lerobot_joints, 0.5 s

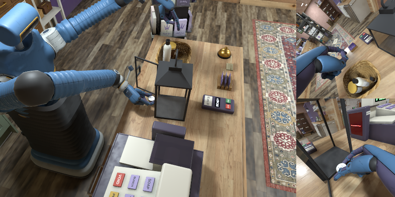R joints 139 17 -130 122 -129 75 14, 740 17 44, 69 42 -59, 51 -86 -3, 23, tips 17 14 145, 15 68 142, 6 37 68, -9 35 60. L joints 120 48 -71 96 80 -98 46, 745 284 332, 0 0 -100, -100 0 0, 0, tips 34 -90 107, 30 -118 142, 6 -31 68, -9 -28 61. Torso joints 223. Camera 924 -746 970, -16 63 -76, 97 25 0
{"right_j1.pos": 139.5, "right_j2.pos": 16.6, "right_j3.pos": -130.1, "right_j4.pos": 121.9, "right_j5.pos": -128.6, "right_j6.pos": 75.0, "right_j7.pos": 14.2, "right_grip.pos": 20, "right_thumb_x.pos": 16.6, "right_thumb_y.pos": 14.0, "right_thumb_z.pos": 145.2, "right_index_x.pos": 14.7, "right_index_y.pos": 68.0, "right_index_z.pos": 142.2, "right_middle_x.pos": 6.4, "right_middle_y.pos": 36.7, "right_middle_z.pos": 68.5, "right_ring_x.pos": -8.6, "right_ring_y.pos": 34.9, "right_ring_z.pos": 59.8, "left_j1.pos": 119.9, "left_j2.pos": 48.1, "left_j3.pos": -70.8, "left_j4.pos": 96.3, "left_j5.pos": 79.7, "left_j6.pos": -97.8, "left_j7.pos": 45.6, "left_grip.pos": 0, "left_thumb_x.pos": 34.5, "left_thumb_y.pos": -90.0, "left_thumb_z.pos": 106.7, "left_index_x.pos": 29.7, "left_index_y.pos": -118.4, "left_index_z.pos": 141.8, "left_middle_x.pos": 5.6, "left_middle_y.pos": -30.5, "left_middle_z.pos": 67.5, "left_ring_x.pos": -8.9, "left_ring_y.pos": -28.5, "left_ring_z.pos": 61.1, "t1.pos": 223.1}

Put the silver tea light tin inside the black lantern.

{"right_j1.pos": 134.6, "right_j2.pos": 18.0, "right_j3.pos": -128.1, "right_j4.pos": 114.9, "right_j5.pos": -131.2, "right_j6.pos": 73.3, "right_j7.pos": 8.9, "right_grip.pos": 8, "right_thumb_x.pos": 16.8, "right_thumb_y.pos": 18.4, "right_thumb_z.pos": 145.7, "right_index_x.pos": 15.7, "right_index_y.pos": 61.0, "right_index_z.pos": 141.2, "right_middle_x.pos": 6.6, "right_middle_y.pos": 36.5, "right_middle_z.pos": 68.5, "right_ring_x.pos": -8.6, "right_ring_y.pos": 35.0, "right_ring_z.pos": 59.8, "left_j1.pos": 119.8, "left_j2.pos": 48.2, "left_j3.pos": -70.8, "left_j4.pos": 96.4, "left_j5.pos": 79.7, "left_j6.pos": -97.8, "left_j7.pos": 45.6, "left_grip.pos": 0, "left_thumb_x.pos": 34.4, "left_thumb_y.pos": -89.8, "left_thumb_z.pos": 106.9, "left_index_x.pos": 29.8, "left_index_y.pos": -118.2, "left_index_z.pos": 141.9, "left_middle_x.pos": 5.8, "left_middle_y.pos": -30.2, "left_middle_z.pos": 68.3, "left_ring_x.pos": -9.0, "left_ring_y.pos": -28.4, "left_ring_z.pos": 61.8, "t1.pos": 223.2}
